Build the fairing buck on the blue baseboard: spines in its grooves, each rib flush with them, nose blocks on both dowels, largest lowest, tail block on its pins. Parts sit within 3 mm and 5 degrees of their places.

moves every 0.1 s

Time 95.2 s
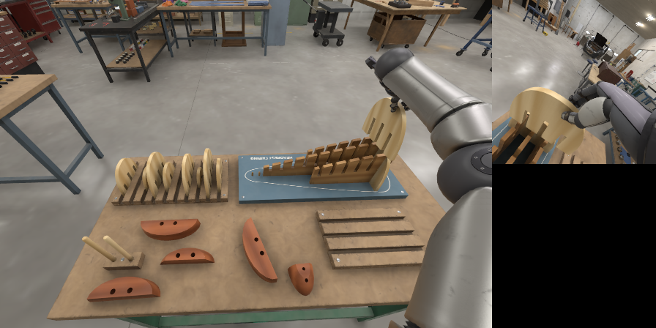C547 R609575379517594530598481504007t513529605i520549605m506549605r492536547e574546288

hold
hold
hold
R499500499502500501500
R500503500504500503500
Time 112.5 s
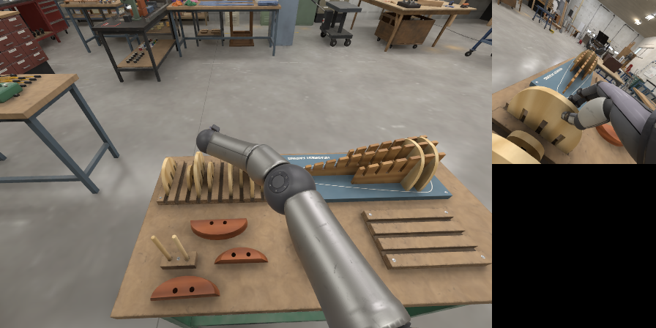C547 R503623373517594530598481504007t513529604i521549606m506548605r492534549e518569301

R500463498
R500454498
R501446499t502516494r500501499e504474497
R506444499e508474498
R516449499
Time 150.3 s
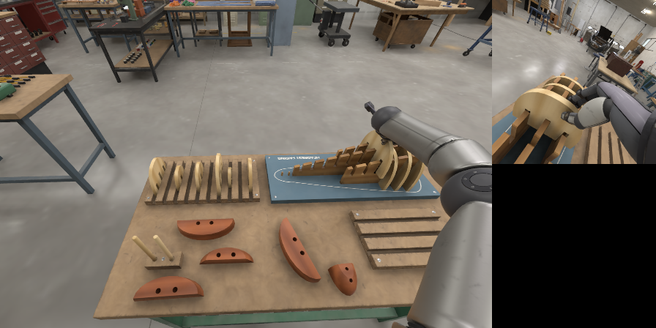C547 R618607379512591539599486502007t513528605i521548606m505548606r492536546e581556287

R500501499
R500502499
R499504499
R499505499
R498507499
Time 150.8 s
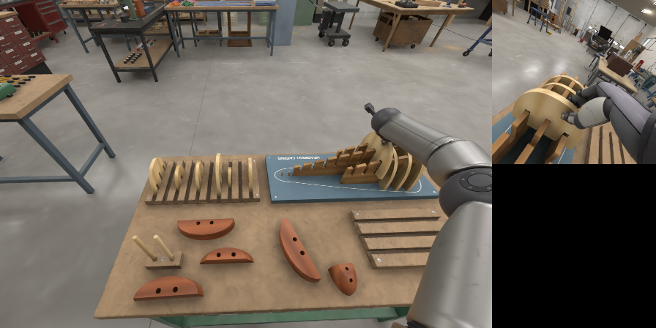C546 R619608379512591539599486502007t514529605i521548606m505548606r492536546e581557287

R500498499
R500498499
hold
hold
hold
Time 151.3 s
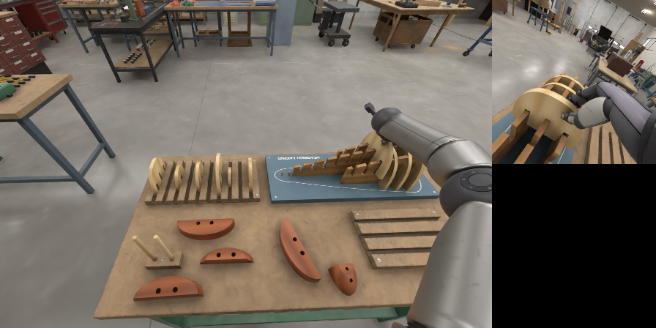C547 R619608379512591539599486502007t514529605i521548606m505548606r492536546e581557287

Rt501517494i497490496m500493496
R499500499
R499502499501502500500
R499504498
R499506498501503501500
R499507498
R499503500501502501500
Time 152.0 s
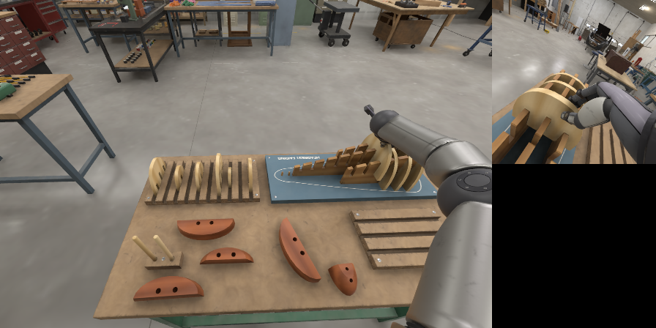C547 R619611379512591539599487499007t514529605i521548606m506548606r492536546e581557287

R499499499
hold
hold
R499498499
R499499499
R499507499
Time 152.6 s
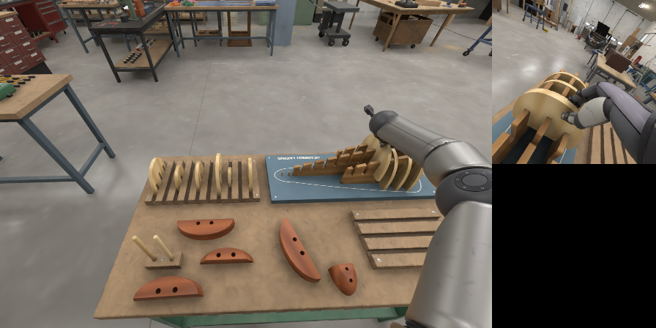C547 R619611379512591540599488498007t514529605i521548606m506548606r492536546e580558288

R499517499
R499526499500500499500
R499529499500500498500
R498525499500500495500
R498518498500500492500
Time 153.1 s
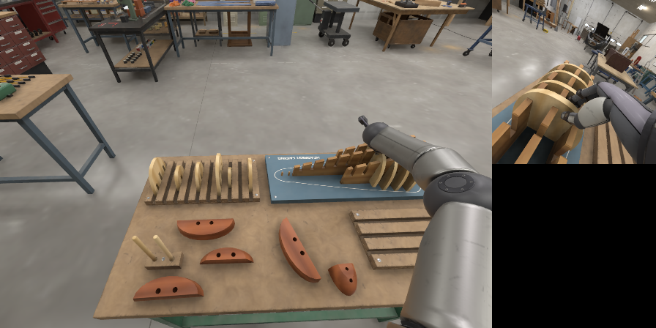C547 R619621379514591539599486498007t514529605i521548606m506548606r492536546e579562290

R498511498500500492500
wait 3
Rt500514495i498491497
Rt500506498i499496499m500497499
Rt500499500i500501500m500501500
Rt500498500i500502500m500502500
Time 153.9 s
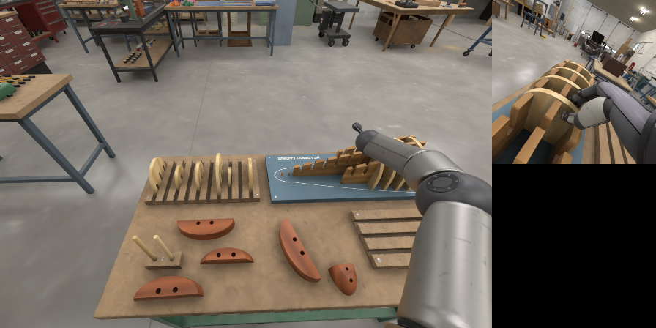C547 R619624379520590539598479498009t514528605i521549606m506549606r492536546e578563291

Rt500497500i500503500m500503500
Rt500496500i500504500m500504500
Rt499494500i499507500m500507500r500499503
Rt499496500i499505499m500505499r500499504
Rt499499500r500500506
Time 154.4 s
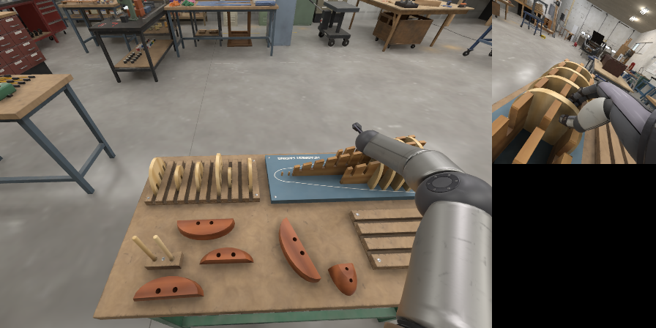C547 R619624379520590539598479498022t513521605i520556606m506556606r492535549e578563291

Rr500499505
R499498499r500499504
R498490497r500499503
R496478494t500498500i500502500m499502500
R493468493e510481487
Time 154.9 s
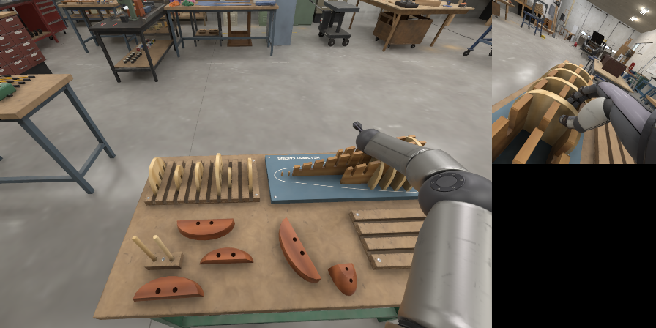C547 R618621378520590539598479498022t513522605i520557605m506557605r492534555e578561290

R489463493m500502500
R473471496
R455483497499500500500
R439493499498499500500
R433497498
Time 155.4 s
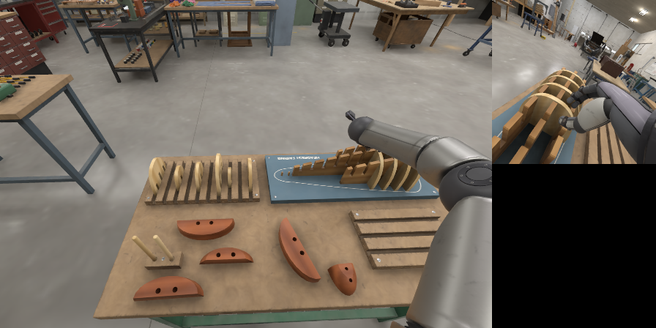C547 R605611377520590539598479499026t513520605i520558605m506559605r492534555e578553288

R431498498498499500500e480491511
R432499498498500501500e477494512
R432499498497500501500e474496514
R431499498e470496514
R431499498498499500500e468496514
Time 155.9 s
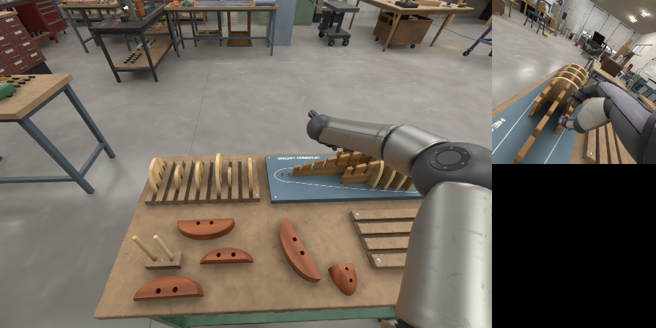C547 R576611376519591536598479500026t513520605i520558605m506559605r492534555e568549293

R431500498498499500500e466499514
R432499498498499500500e464501514
R432499498498500501500e461503513
R432499498498500501500e459505512
R431499498498499501500e456507511
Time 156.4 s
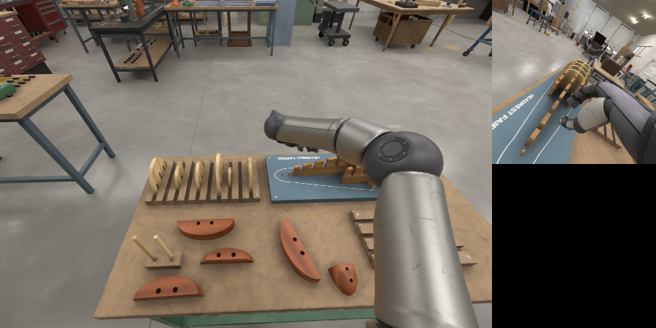C547 R547611375518592534598480501026t513520605i520558605m506559605r492534555e552550299

R432499498498499500500e454509509
R432499497498499500500e452512507
R434501497e451516505
R438505497498499500500
R453514498
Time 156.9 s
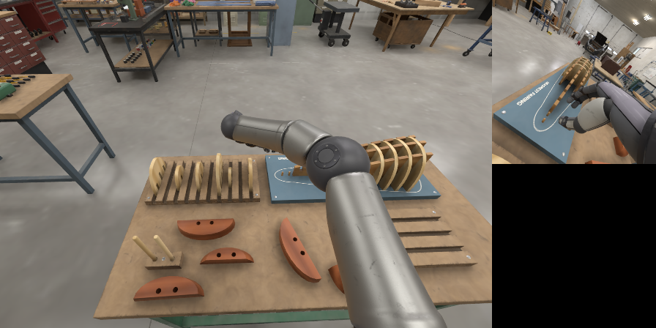C547 R519612375518593531598480503026t513520605i520558605m506559605r492534555e531556302

R470522499
R486521499
hold
hold
hold
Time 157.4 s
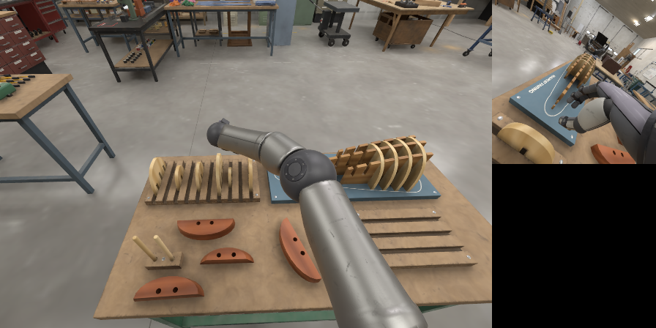C547 R511619375518594530598480504026t513520605i520558605m506559605r492534555e524562302

hold
hold
R500499499
R501500499
hold
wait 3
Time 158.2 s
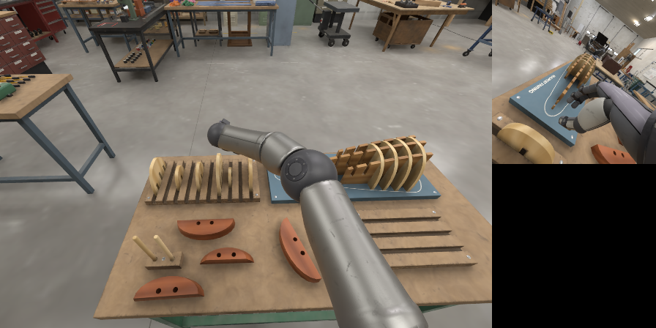C547 R512619375518594530598480504026t513520605i520558605m506559605r492534555e524562302

B500506500
B500519500
B499535500
B499548501
B499556501
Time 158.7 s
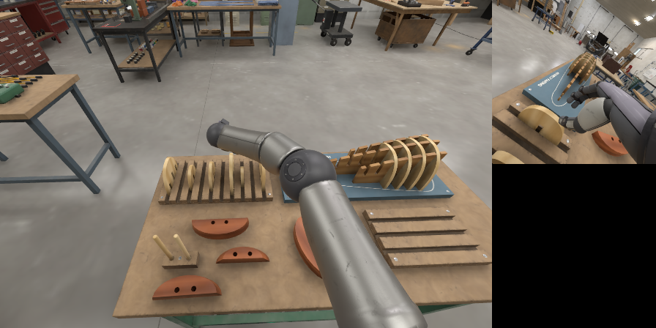C547 R511619375518594530598480504026t513520605i520558605m506559605r492534555e526562302

B499558501
B499554501
B500544501
B500531500
B500515500
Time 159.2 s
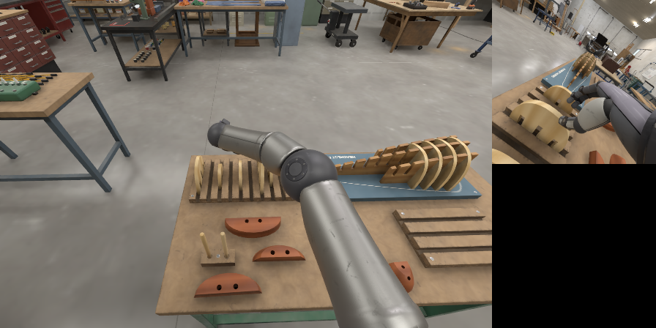C547 R512619375518593530598480504026t513520605i520558605m506559605r492534555e527562302

hold
hold
hold
hold
R497499499500500500500
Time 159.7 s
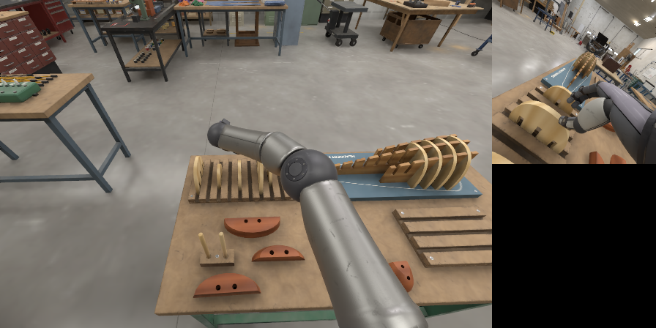C547 R512619375518594530598480504026t513520605i520558605m506559605r492534555e524562302

R498499499
hold
hold
hold
hold
R500507498
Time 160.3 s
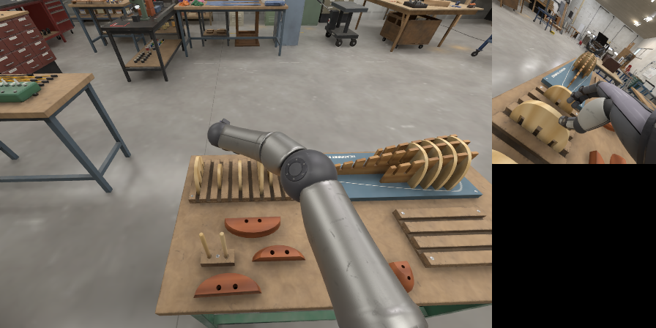C547 R512619375518594530598480504026t513520605i520558605m506559605r492534555e524562302

R501516498
R502523498
R501524499
R500520499
R499516499
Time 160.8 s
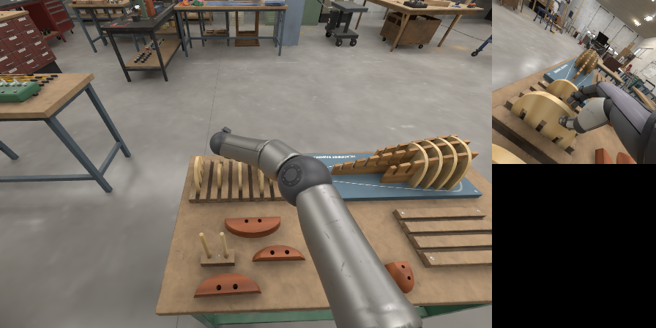C547 R512627374518594530598480504026t513520605i520558605m506559605r492534555e523566303

hold
R500504498
R500500499
Rt500505500i500495500m500496500
Rt500506500m500495500
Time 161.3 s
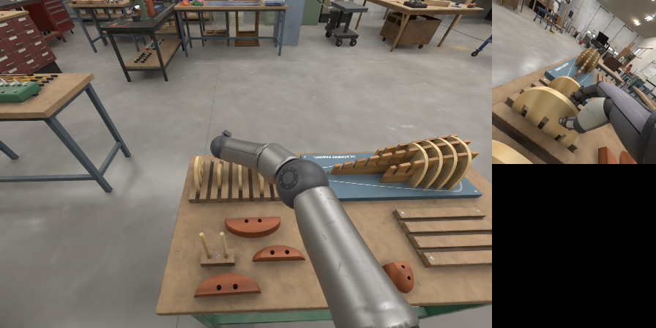C547 R512630374518594530598480504024t513521605i520558605m506558605r492534555e523568303

Rt500506500i500494500
Rt500505500i500494500m500495500
Rt500505500i500494500m500495500
Rt500505500i500494500m500495500
Rt500501500i500499500m500495500
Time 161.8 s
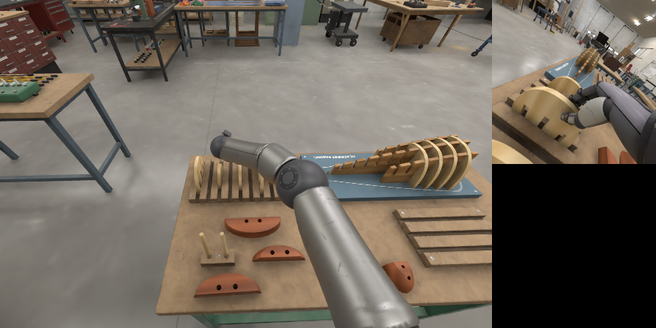C547 R512630374518594530598480504010t513528605i521550606m506550605r492534555e523568303

Rt500500499m500495500
Rt500507498i499495498m500499499
Rt501514496i498492498m499497498r500500498
Rt502520493i498490496m499495496
Rt502520493i498489496m499493496r500500498
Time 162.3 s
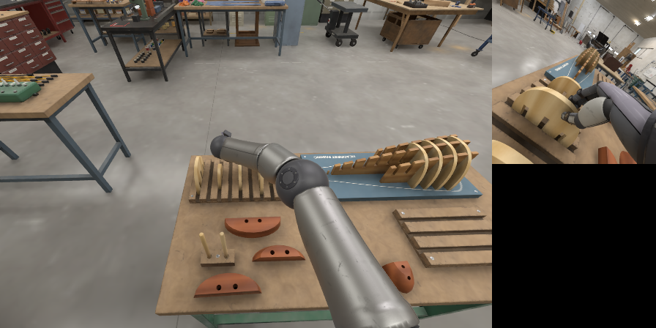C547 R512630374518594530598480504007t513529605i520549606m505549605r492534553e523568303

Rr500500498
Rt502518493r500500498
Rr500500498
hold
Rr500500498
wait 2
R500489499r500501498
R500478499
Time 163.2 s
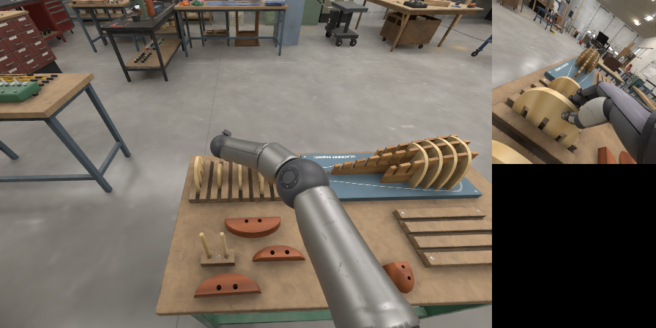C547 R512628374517594530598481504007t513529605i521549606m505549605r492535549e523568303

R500466499
R500459498e507477498
R502451498r500501499e509474497
R506448499e512472496
R519452500
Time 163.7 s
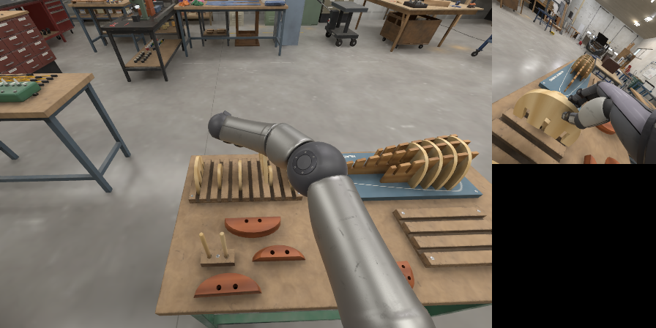C547 R514610375518594530598480504007t512529604i521548606m505549605r492536547e526557302

R532462500
R547475500
R557484501
R563489501e547486493
R565490502e546490492
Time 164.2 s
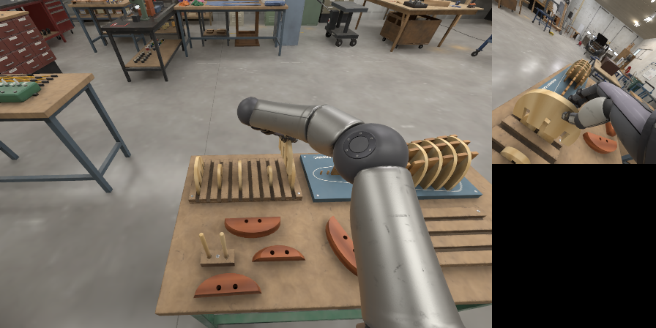C547 R535601376517594530598481504007t512529604i521548606m505549605r492536547e541547299

R565491501500501500500e544493490
R565490501e541493489
R564490501e538495488
R564490501e536497487
R564491501
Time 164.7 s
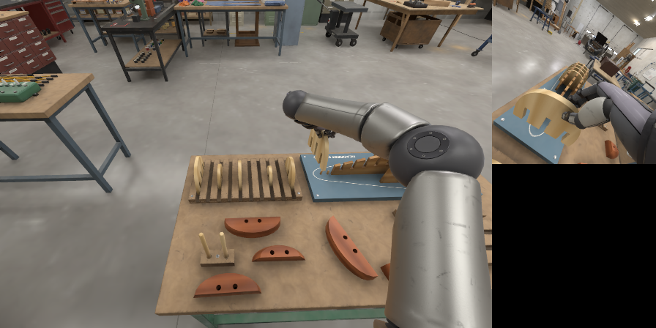C547 R563597377517594530598481503007t512529604i521548606m505549605r492536547e559544295

R564490502
R564490502
R564490502
R563490501e524508490
R564490501t504518494i497489496
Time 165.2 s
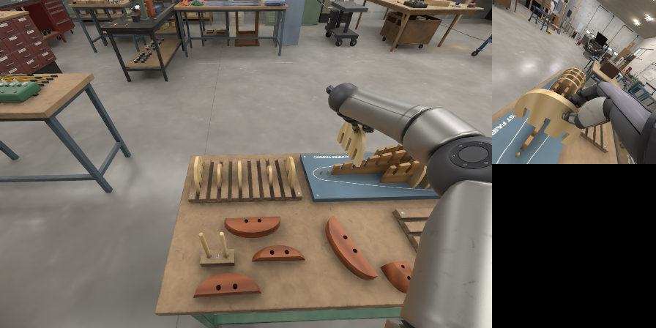C547 R591594378517594530598481503007t512529604i521548606m505549605r492536547e570545290

R564490501
R563490501
R556491501
R546492500
R529494500
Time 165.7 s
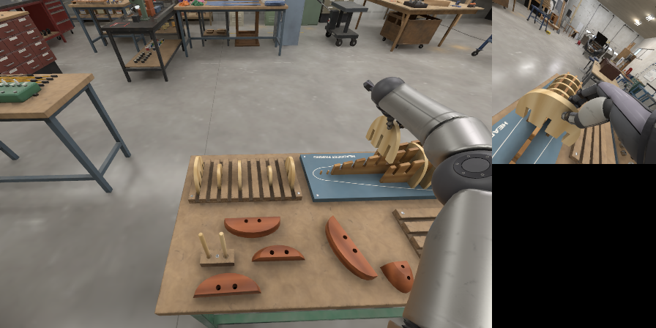C547 R616591379517594530598481503007t512529605i520548606m505549604r492536547e575550289

hold
hold
hold
hold
hold
hold
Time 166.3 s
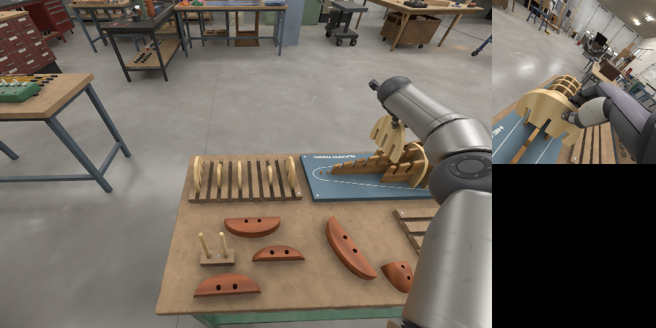C547 R618590379518594530598481503007t512529605i520548606m505549604r492536547e575552290

hold
R498498499
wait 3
B500496500
B500484500
B500468500
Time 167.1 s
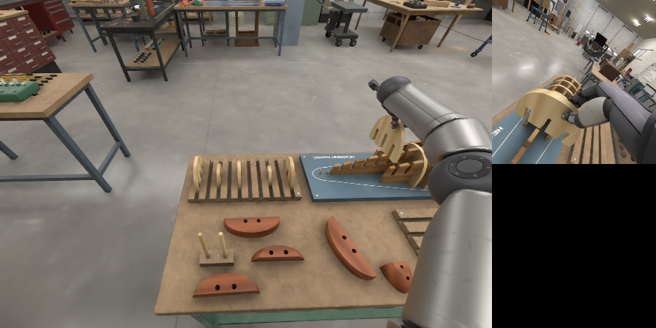C547 R619590379518594530598480503007t512529605i520548606m505549604r492536547e577552290

B499454500
B499448500
Ri498488495m500494498 B499450500
B500459500
B500474500
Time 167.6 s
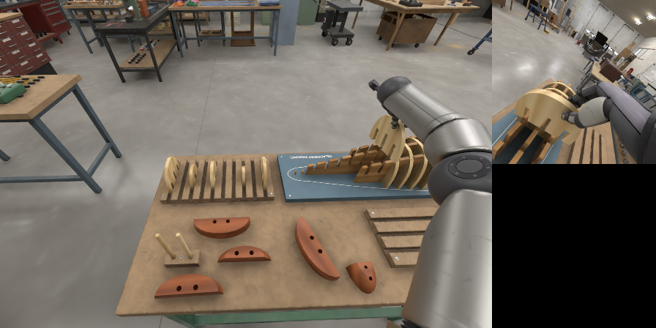C547 R617591379517594530598481503007t512529605i521548606m505549605r492536547e573552290

hold
R493496498
hold
hold
hold
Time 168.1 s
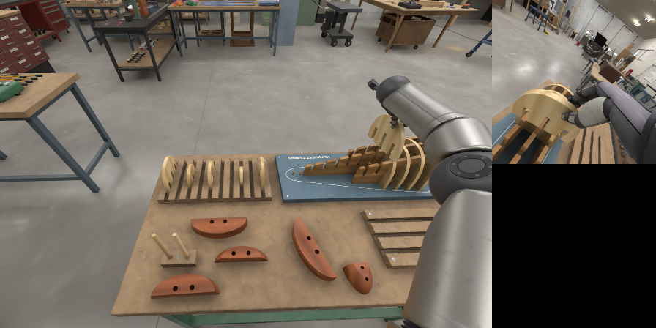C547 R618590379518594530598480503007t512529605i521547605m506549605r492536547e576551290

hold
hold
hold
hold
hold
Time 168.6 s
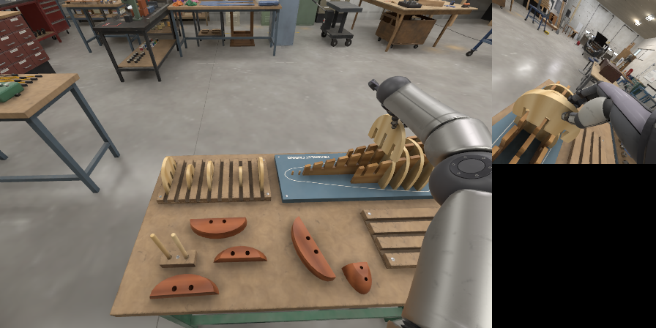C547 R618590379518594530598481503007t512529605i521547605m506549605r492536547e575551290

hold
hold
R499501499501502503500
R499503498502504505500t505519493i496489495
R500505499503506507500
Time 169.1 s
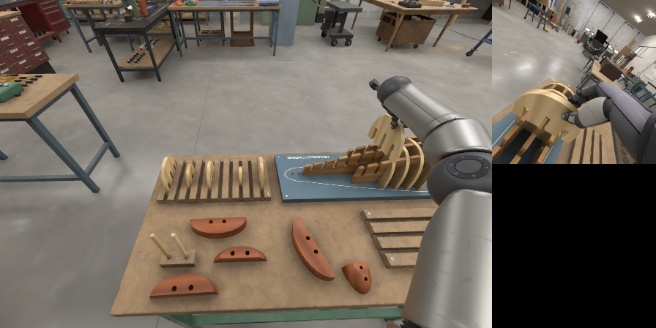C547 R618591379516594530599483501007t512529605i521547605m506549605r492536547e575552290

R500505499503506507500
R501505499502505506500
R500505498502504505500
R500505498501503503500
R499505498
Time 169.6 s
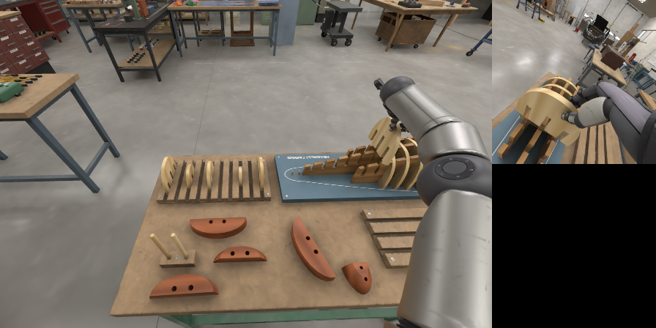C547 R618594379510594532599492493007t513529605i519548605m505548605r492536547e573555292

R499505499
R499505499
R499498499
hold
hold
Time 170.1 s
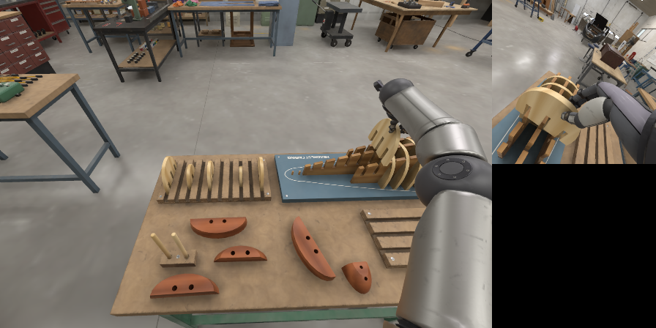C546 R618595379510594532599492493007t513529605i519548605m505548605r492536547e573555292

hold
hold
hold
hold
Rt503519493i499489496
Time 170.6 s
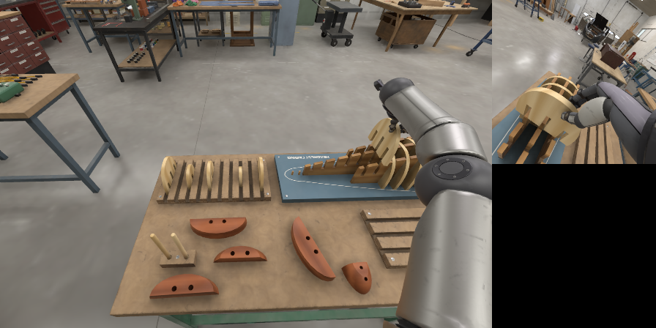C547 R618594379510594532599492493007t513529605i519548605m505548605r492536547e573555292

R499498500501496500500
R499497500501492500500
R499498499501491500500
R499499498501493500500
R499502498
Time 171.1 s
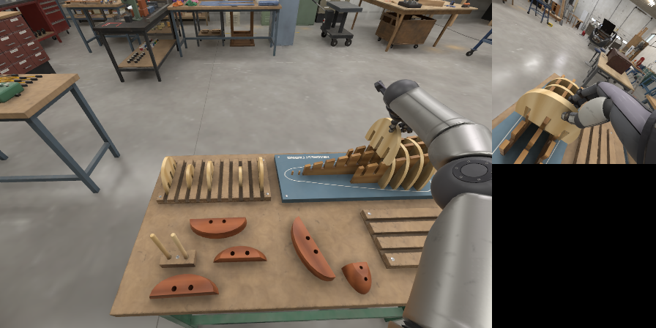C547 R618594380507594534600492502007t512529605i521548605m505549605r492536547e576553289

R498504499
R499505499
R499505499
R499506498
R499506498
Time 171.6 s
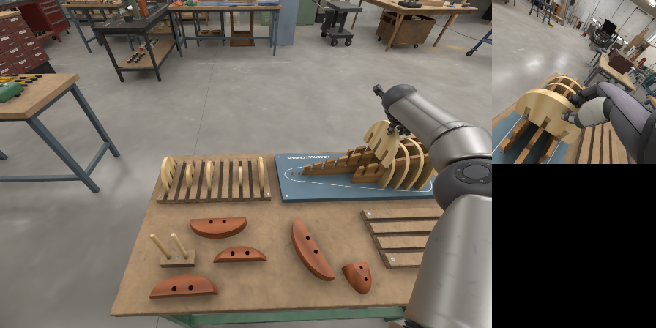C547 R618597380506594534600492503007t512529605i521548605m505549605r492536547e577554289

R499506499
R499505499
R499505499
R498505499
R499505499
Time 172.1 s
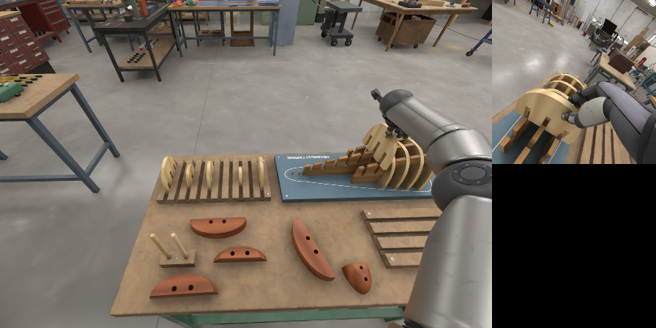C547 R618600380506594534600492503007t512529605i521548605m505549605r492536547e578555289

R499505499
R499505499
R499506498
R499506498
R499506498
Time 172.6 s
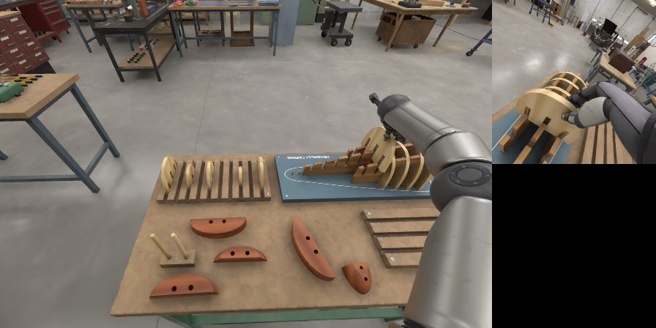C547 R618604380506594534600492502007t512529605i521548605m505549605r492536547e578556289

R499506499
R499506499
R498505499
R498505499
R499505498
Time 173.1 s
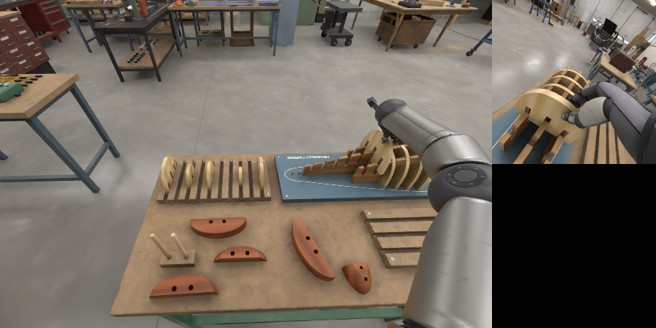C547 R618607380506594534600492503007t512529605i521548605m505549605r492536547e578557289

R499505498
R499505499
R499505499
R499504499
Rt505519493
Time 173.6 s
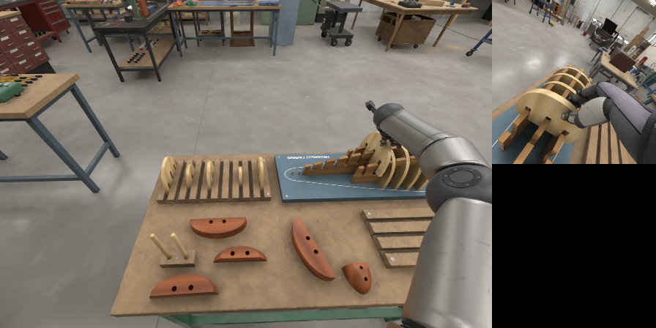C547 R618609380506594534600492503007t512529605i521548605m505549605r492536547e578558290

hold
hold
hold
R498498499500501500500
R497498498501503500500
